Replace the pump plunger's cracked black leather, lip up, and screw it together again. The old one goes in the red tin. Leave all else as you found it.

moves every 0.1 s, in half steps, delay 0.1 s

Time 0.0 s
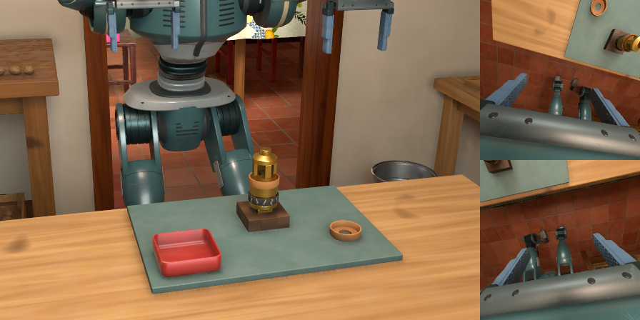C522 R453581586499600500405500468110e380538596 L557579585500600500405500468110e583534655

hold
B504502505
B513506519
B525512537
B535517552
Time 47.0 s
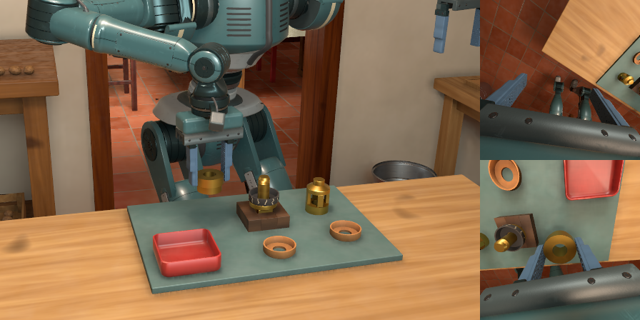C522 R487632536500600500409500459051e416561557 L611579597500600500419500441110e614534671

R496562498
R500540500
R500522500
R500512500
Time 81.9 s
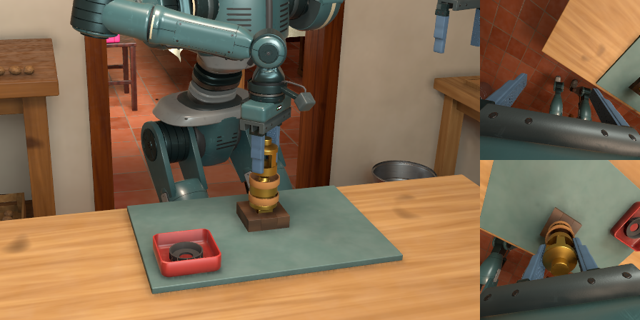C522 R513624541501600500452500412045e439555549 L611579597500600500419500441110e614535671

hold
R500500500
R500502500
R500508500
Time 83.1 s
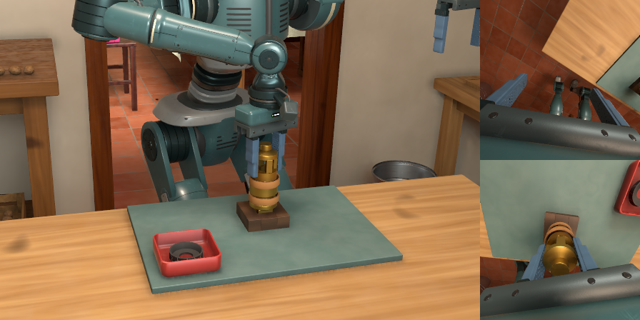C522 R513626541500600500415500448045e440556548 L611579597500600500419500441110e614535671

R500502500501606499500e503496500
R501502501501606499500
R501502501501606499500
R501502501501606499500
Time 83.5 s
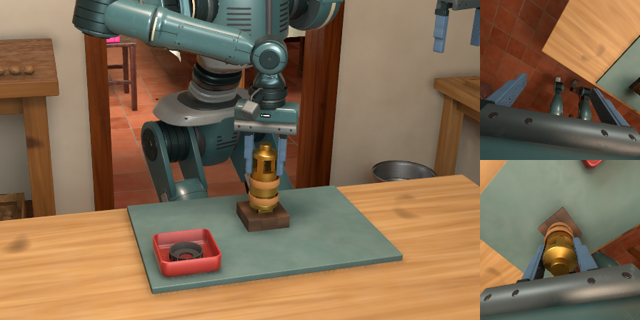C522 R513626541499600500403499524045e440555548 L611579597500600500419500441110e614534671

R501502501500608497500e499494501
R500502500500608497500
R500502500500606497500
R500502500500606497500e499496501
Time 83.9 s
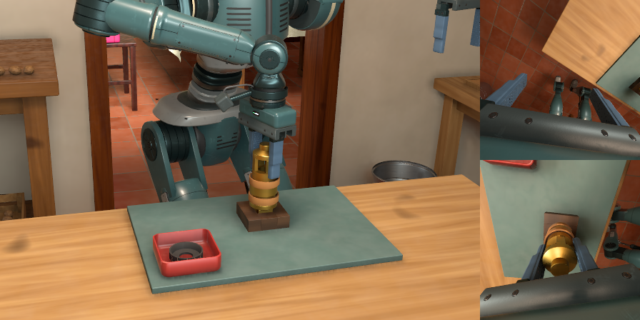C522 R513627541499600500450500587045e441554549 L611579597500600500419500441110e614534671

R500502500500608497500
R500502500500608497500
R500502500500606497500e499492501
R501502499501606499500
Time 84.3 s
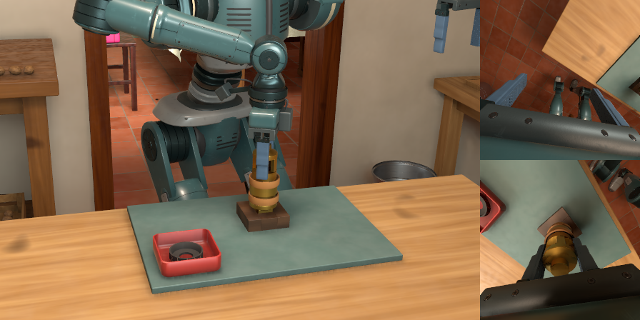C522 R513627541500600500527500596045e441554549 L611579597500600500419499441110e614535671

R500502500501606499500
R501502501500606497500
R501502501500606497500
R500502500501606499500e501492501
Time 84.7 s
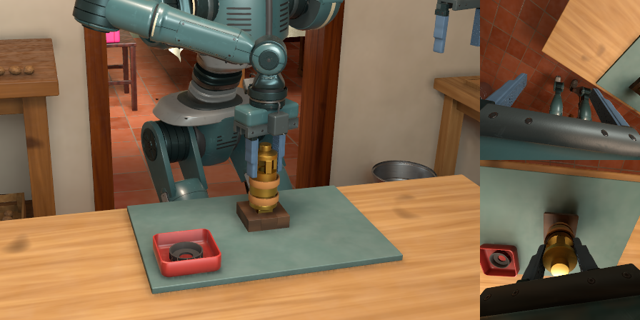C522 R513627541500600500588500548045e441552549 L611579597500600500419500441110e614534671

R501502499501606499500
R501502501500608497500
R501502501500608497500
R501502499500606497500e501494501
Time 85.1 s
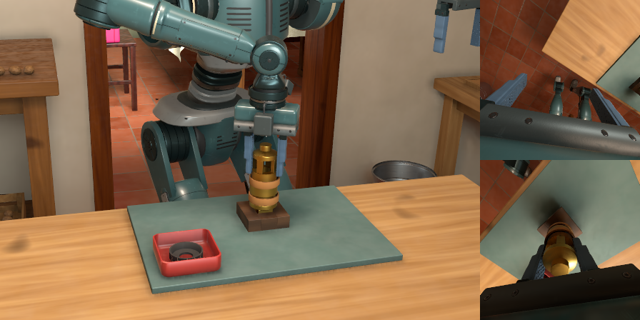C522 R513627541499600500596501471045e441551549 L611579597500600500419500441110e614534671

R501502499501606499500
R501502499500608497500
R501504501500600497510
R500504500499562499500
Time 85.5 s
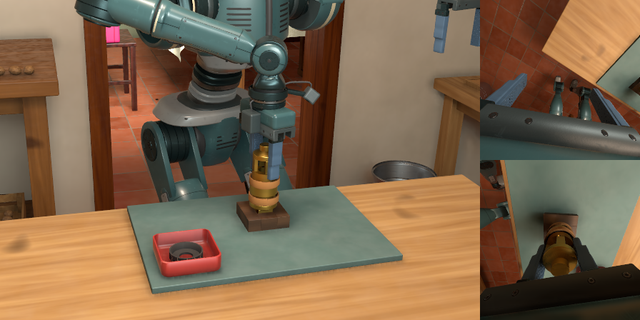C522 R513627541499600500546501411045e442550549 L611579597500600500419500441110e614535671

R501502499499522499500
hold
hold
hold
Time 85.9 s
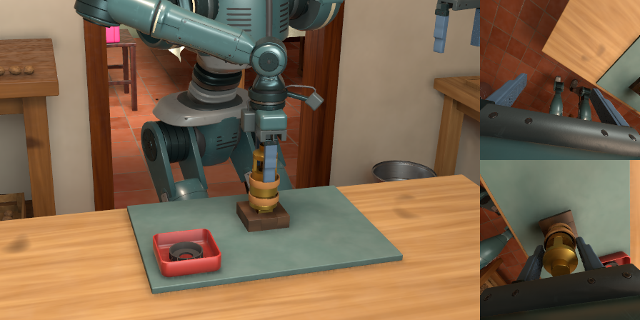C522 R513627541500600500519500402055e442550549 L611579597500600500419500441110e614534671

R500500500500454500500e503496500
R500500500500408500500
R500500500499392501500
R499500501499390501500
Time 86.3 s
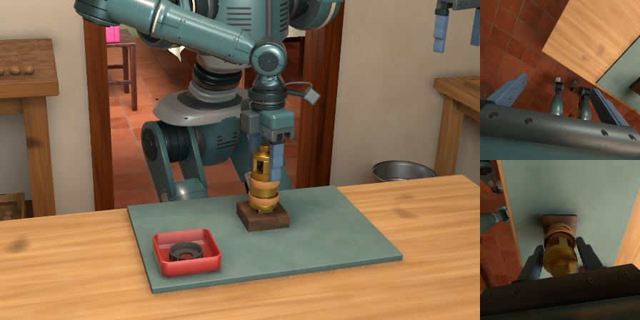C522 R513627541500600500559500419055e442550549 L611579597500600500419500441110e614534671

R500498500500390500500
R500498500500390500500e500502500
R500500500499390501500
R500500500499390501500
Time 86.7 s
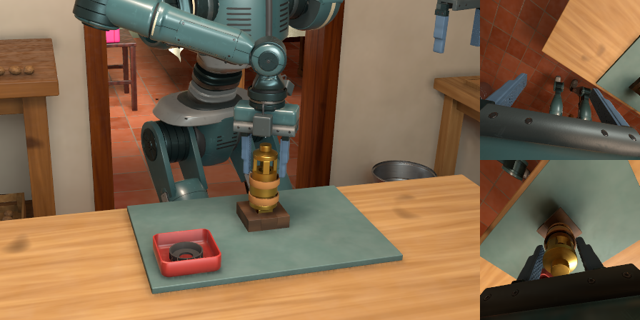C522 R513627541500600500599500488055e441552549 L611579597500600500419500441110e614534671

R500500500500390500500
R499500499500390500500e497502500
R500498500497390500500
R500498500497390500500
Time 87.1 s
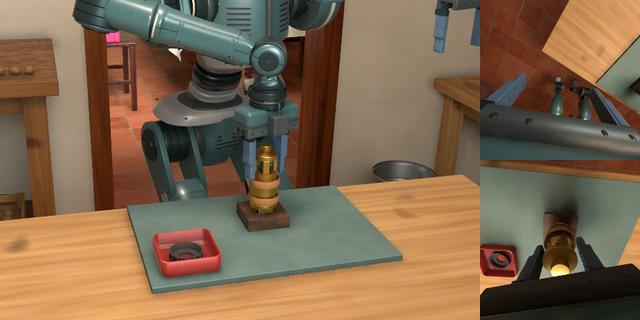C522 R513627541500600500576500565055e441553549 L611578597500600500419500441110e614534671

R500500500500390500500
R500500500501390501500e500500500
R500500500499390501500
R500498500499390501500
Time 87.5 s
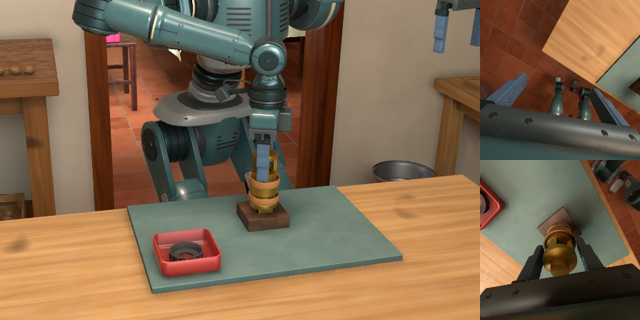C522 R513627541500600500504500600055e441554549 L611579597500600500419500441110e614534671

R500500500500390500500
R500500500500390500500e500502500
R500500500500388500500
R501498501499390501500
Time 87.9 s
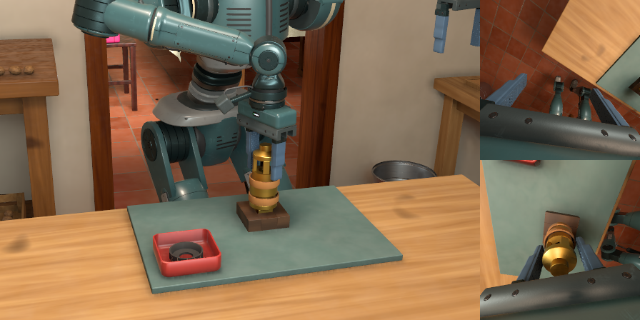C522 R513627541500600500429500570055e440555549 L611579597500600500419500441110e614535671

R500500500499390501500
R500500500500390500500e500500500
R500500500500390500500
R500498500499390501500
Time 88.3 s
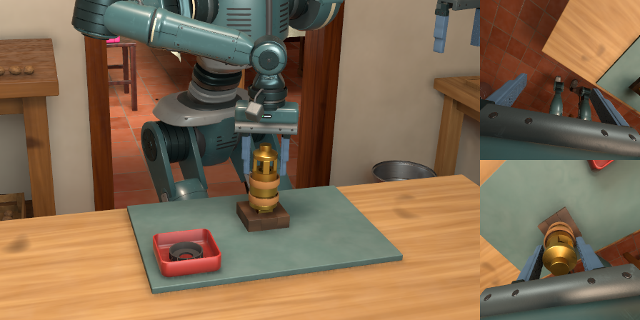C522 R513627541500600500400500496055e440556549 L611579597500600500419500441110e614535671

R500500500499390501500
R500500500500398500479e500500500
R500500500500438500500
R500500500500488500500
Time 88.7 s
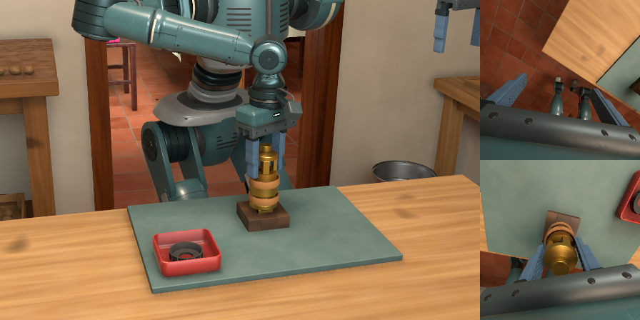C522 R513627541500600500431500428047e440556548 L611579597500600500419500441110e614534671

R500500500500546500500
R500500500500588500500
R500500500500606500500
R500500500501610499500e506492500
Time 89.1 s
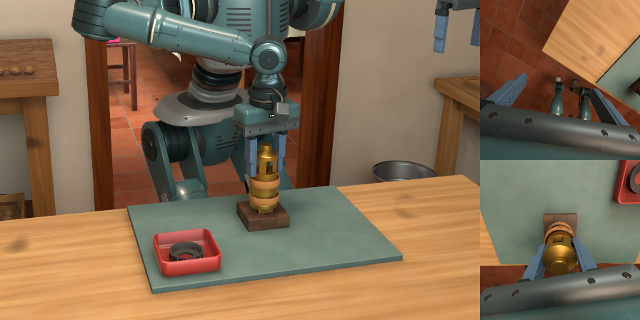C522 R513627541500600500408500461045e440556548 L611579597500600500419500441110e614534671

R500500500501610499500
R500500500501610499500
R500500500501610499500
R500500500501610499500e499494501
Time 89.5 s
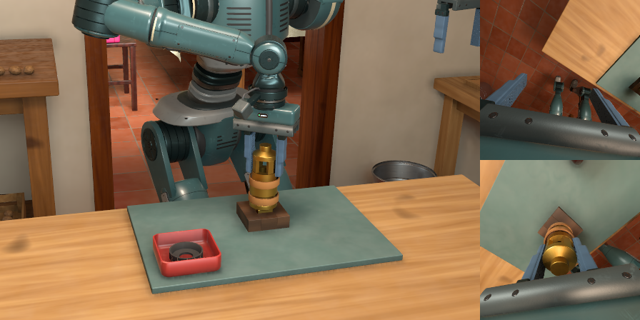C522 R513627541500600500409500541045e440555549 L611579597500600500419500441110e614534671

R501500501501610499500
R501500501501610499500
R500500500501610499500
R500500500500610497500e499492501
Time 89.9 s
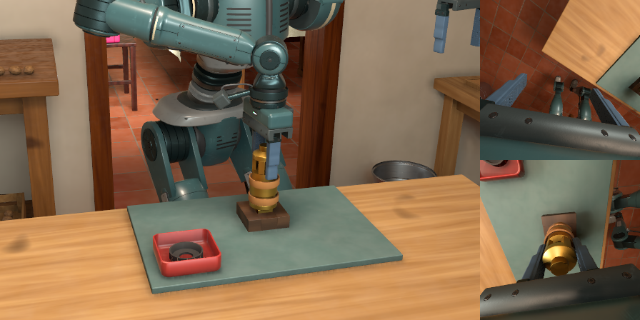C522 R513627541499600500469500595045e441554549 L611579597500600500419500441110e614534671

R500500500500610497500
R501500501500610497500
R501500501500610497500
R501500501500610497500e501492501
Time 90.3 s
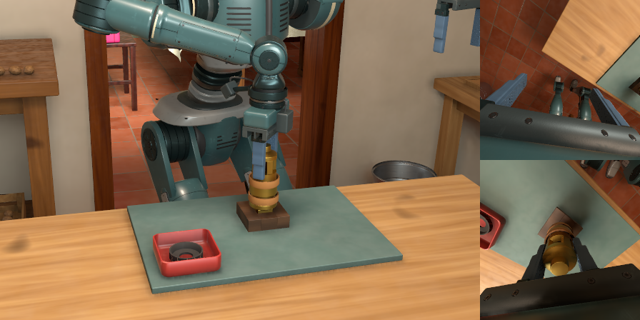C522 R513627541499600500548500588045e441553549 L611579597500600500419500441110e614534671

R501500499500610497500
R501500499501610499500
R501500499500610497500
R501500501500610497500e497490503
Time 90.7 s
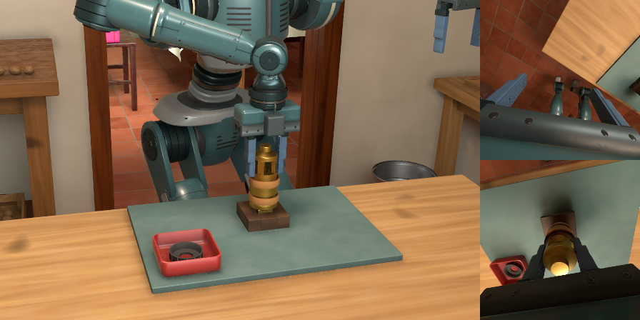C522 R513627541499600500597501524045e441552549 L611579597500600500419500441110e614534671

R501500501500610497500
R503500500500610497500
R501500499500610497500
R501500499500610497500
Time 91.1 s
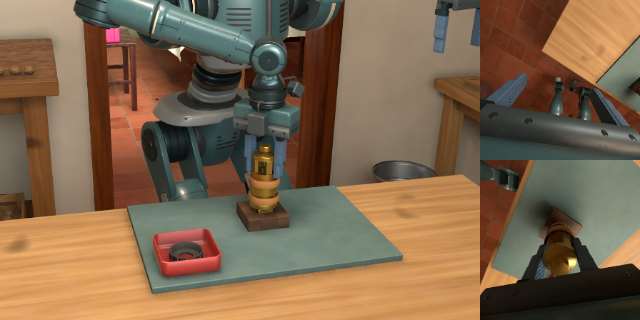C522 R513627541500600500584500445045e441551549 L611579597500600500419500441110e614535671

R503500500499610499500e501490501
R503500500499602499510
R501500499499564499500
hold
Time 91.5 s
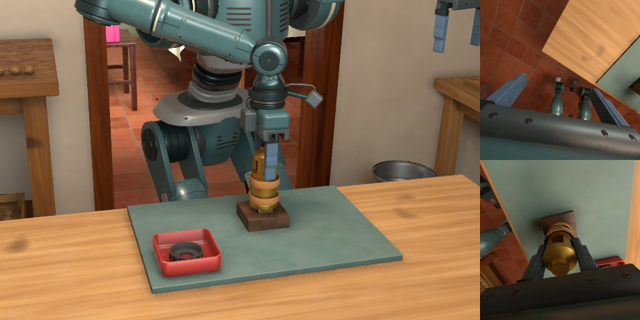C522 R513627541500600500523500403050e442549549 L611579597500600500419500441110e614534671

R497500500500504500500
R499500501
hold
hold
R500502500500454500500
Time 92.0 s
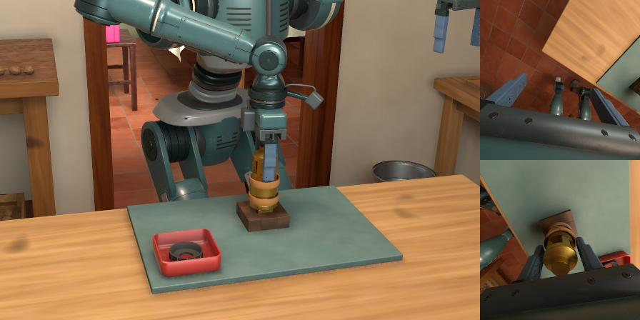C522 R513627541500600500519500402055e442549549 L611579597500600500419500441110e614534671

R500500500500408500500
R500500500500390500500e497502500
R500500500499390501500
R500500500499390501500
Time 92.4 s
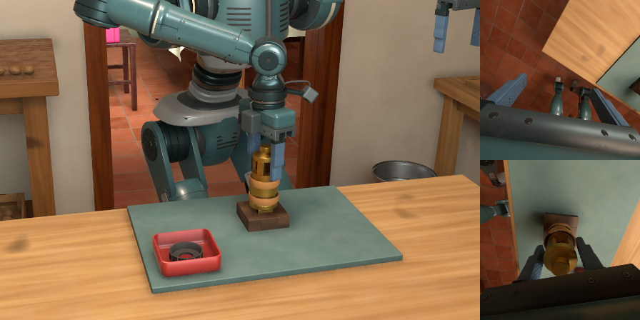C522 R513627541500600500567500425055e441550549 L611579597500600500419500441110e614534671

R500500500500390500500
R500500500500390500500e497504500
R500500500499390501500
R500500500499390501500
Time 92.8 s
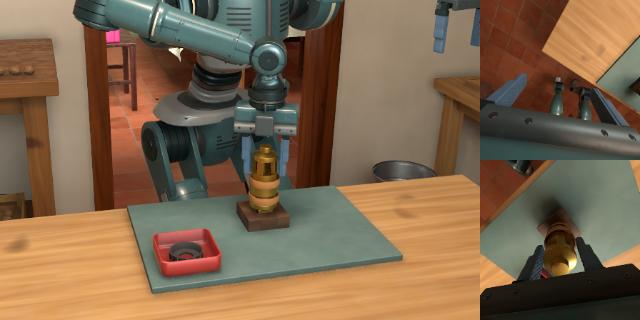C522 R513627541500600500600500498055e441552549 L611579597500600500419500441110e614534671

R500500500500390500500
R500500500500390500500e497502500
R499500501500390500500
R499500501500388500500
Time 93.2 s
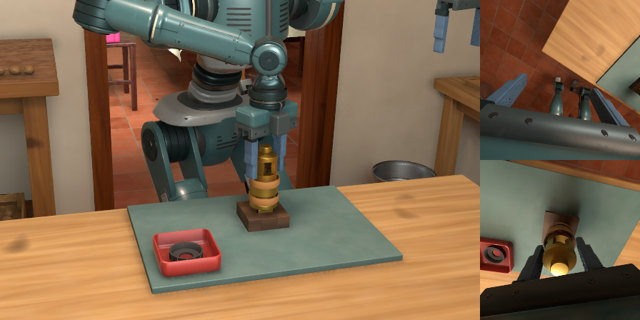C522 R513627541500600500569500572055e441553549 L611579597500600500419500441110e614534671

R500500500500388500500e500500500
R500500500499390501500
R501498501499390501500
R500500500500390500500
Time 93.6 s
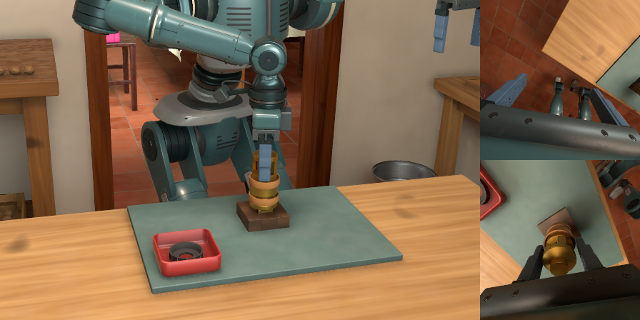C522 R513627541500600500493500600055e441553549 L611579597500600500419500441110e614534671

R500500500500390500500
R500500500500390500500e497504500
R500500500500390500500
R500500500499390501500
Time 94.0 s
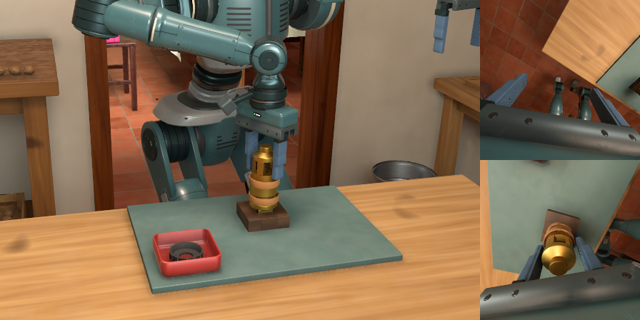C522 R513627542500600500422500563055e440555549 L611579597500600500419500441110e614534671

R500500500499390501500e500498500
R500500500500388500500
R500498500500390500500
R500500500499390501500
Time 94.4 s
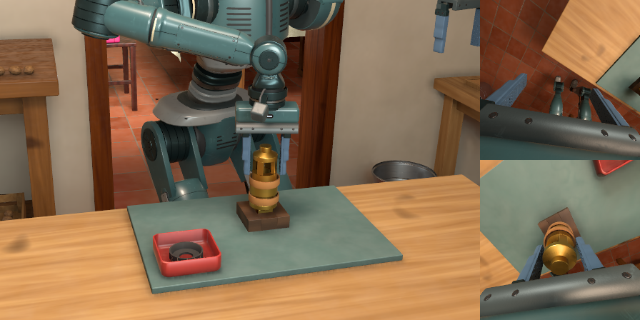C522 R513627542500600500401500485055e440556548 L611579597500600500419499441110e614534671

R500500500500398500479e500500500
R500502500500438500500
R500500500500490500500
R501500501500546500500
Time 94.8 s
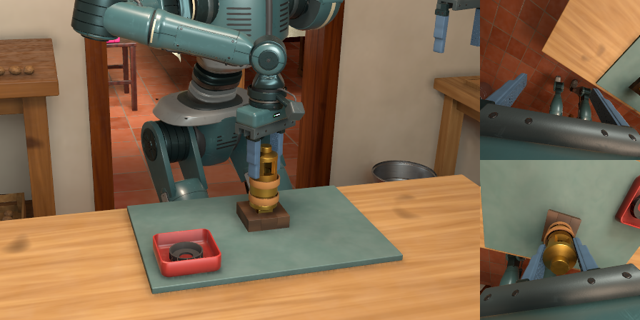C522 R513627542500600500432500427045e440556548 L611579597500600500419500441110e614534671

R501500501500588500500
R501500501500606500500
R500500500501610499500e499492501
R500500500501610499500
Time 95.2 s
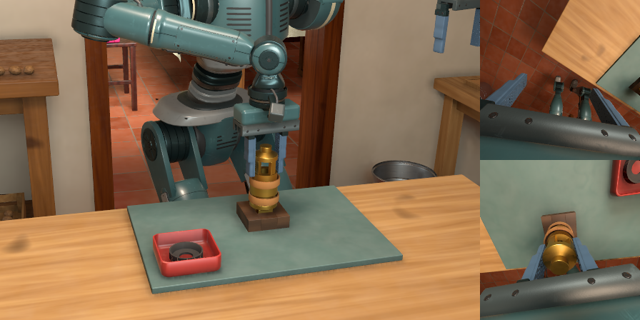C522 R513627542500600500404500472045e440556548 L611579597500600500419500441110e614534671

R500500500501610499500
R500500500501610499500
R499500501501610499500e499494501
R499500501501610499500
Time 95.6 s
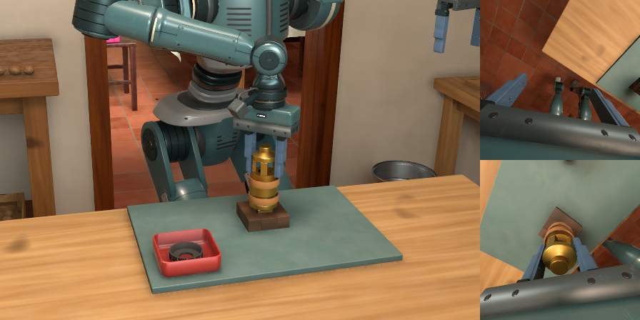C522 R513627542500600500414500551045e440555549 L611579597500600500419500441110e614534671

R500500503501610499500
R500502503501608499500e503494500
R500502503501608499500
R499502501501610499500
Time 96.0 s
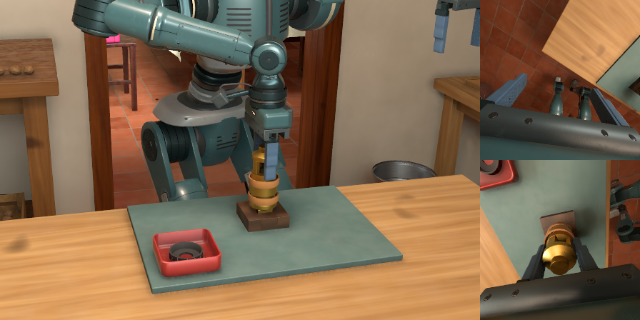C522 R513627542500600499479501598045e440554549 L611578597500600500419500441110e614534671

R499502501503610497500
R499502501503610497500e501494501
R500502503501610499500
R500502503503610500500
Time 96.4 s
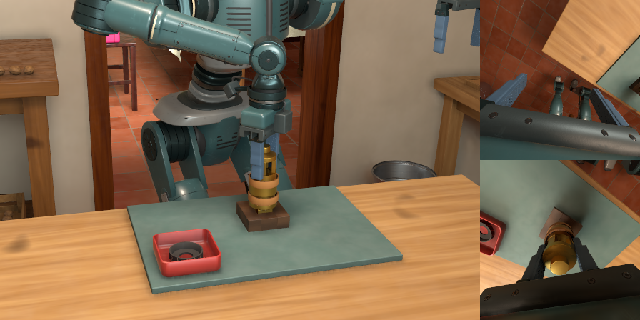C522 R513627541500600499557500582045e440553549 L611579597500600500419500441110e614534671

R500502503503610497500
R500502503503610497500e499494501
R501502501503610497500
R501502501501610499500
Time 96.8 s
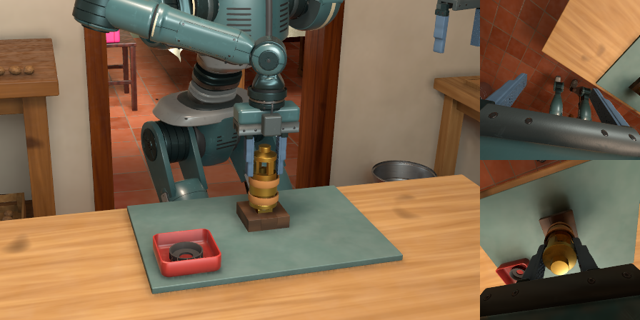C522 R513627541500600499599500514045e441552549 L611579597500600500419500441110e614534671

R501502501501608499500
R501502501501608499500e501492501
R501502501501610499500
R501502501500610497500
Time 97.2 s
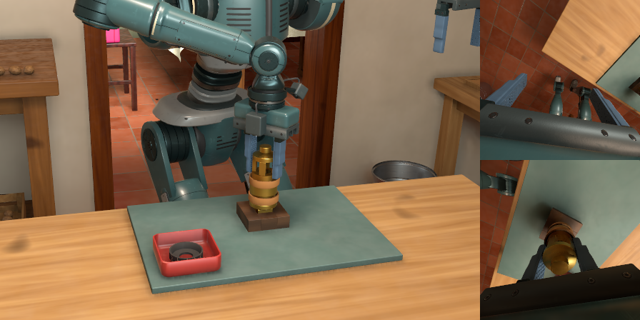C522 R513627541500600500578500437045e441551549 L611579597500600500419500441110e614535671

R501502501500602497510
R501502501501564499500
R503500500500524500500
hold
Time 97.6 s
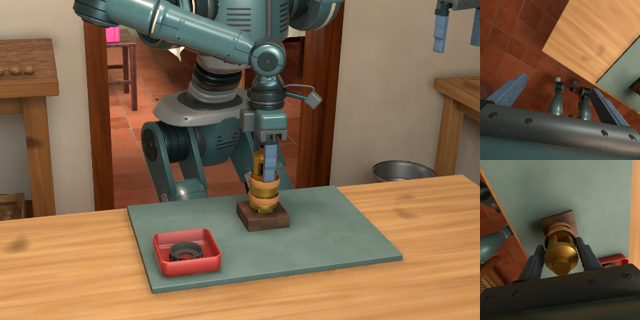C522 R513628542500600500521500402055e441550549 L611579597500600500419500441110e614535671

R500500500
hold
hold
hold
R500500500500454500500e500498500
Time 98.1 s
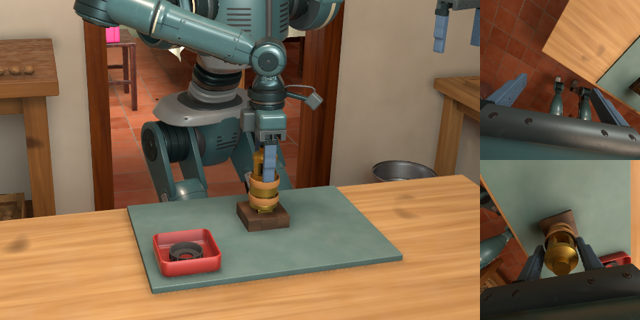C522 R513628542500600500519500402055e442550549 L611579597500600500419500441110e614535671

R500500500500408500500
R500498500499390501500
R500500500499390501500
R500500500499390501500e500502500
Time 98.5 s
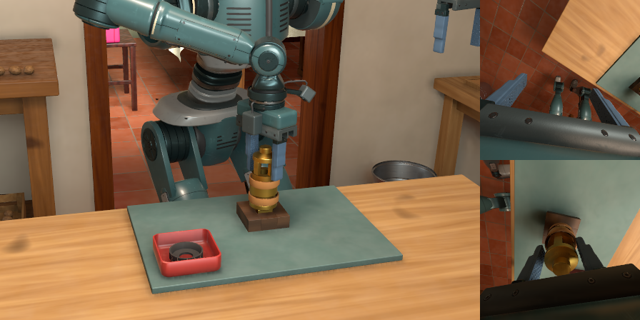C522 R513627542500600500574500433055e441551549 L611579597500600500419500441110e614534671

R499500499500390500500
R500498500500390500500
R499498499499390501500
R499500499499388501500e500500500
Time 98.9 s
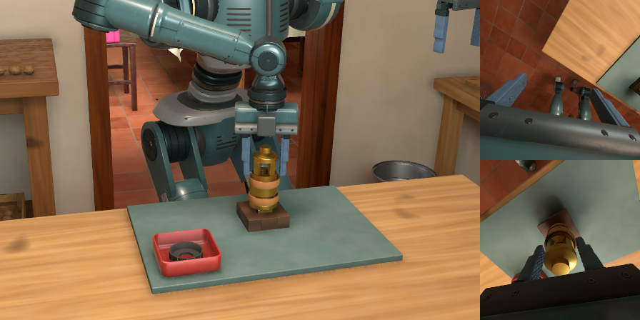C522 R513627542500600500600500509055e441552549 L611579597500600500419500441110e614534671

R500500500500388500500
R501500499500390500500
R500500500500390500500
R500500500500390500500e497502500
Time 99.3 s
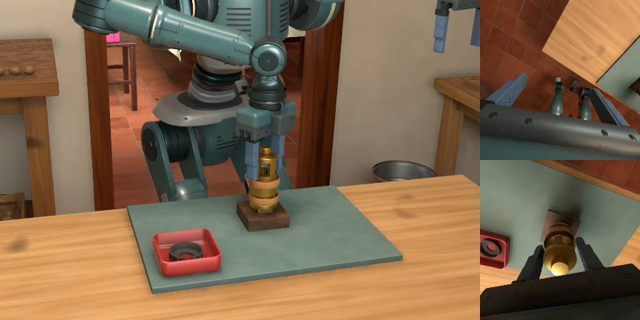C522 R513627541500600500561500580055e441553549 L611579597500600500419500441110e614534671

R500500500499390501500
R500498500499390501500
R500500500500388500500
R500500500500388500500e500500500
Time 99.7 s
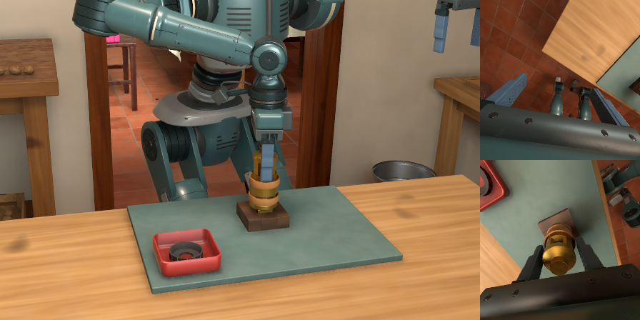C522 R513627542500600500482500598055e441554549 L611579597500600500419500441110e614534671

R500500500500390500500
R500498500500390500500
R499500499500390500500
R499500499499390501500e500500500
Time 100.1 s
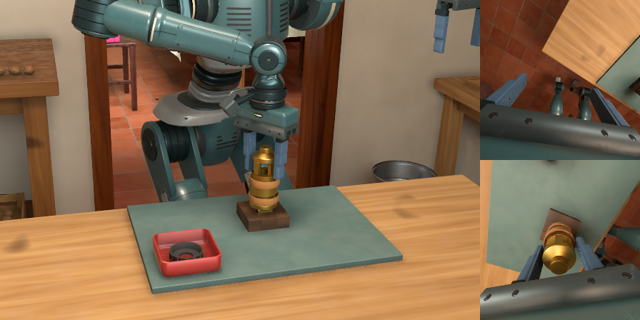C522 R513627541500600500415500553055e440555549 L611579597500600500419500441110e614534671

R500500500499390501500
R501498501500388500500
R500500500500388500500e497502500
R499500499500390500500
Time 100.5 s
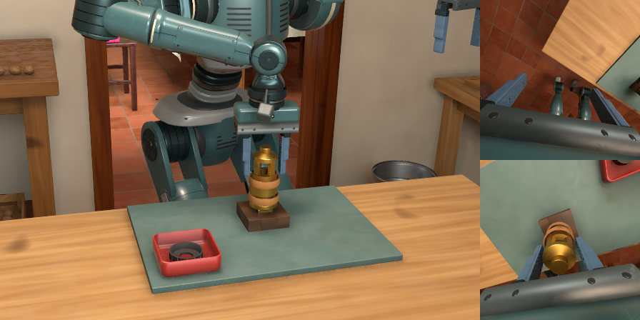C522 R513627541500600500404500473055e440556548 L611579597500600500419500441110e614534671

R500500500500398500479
R500500500500438500500
R500500500500490500500
R500500500500546500500
